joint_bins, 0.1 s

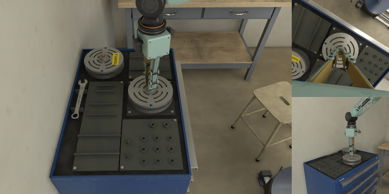R joints 13 49 69 0 61 145, 961 -217 90, 0 0 -100, -37 93 0, 16. Torso joints 163. Camera 991 469 763, -1 -67 -74, -100 1 0

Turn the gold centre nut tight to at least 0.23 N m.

128 128 128 128 128 154 38 128
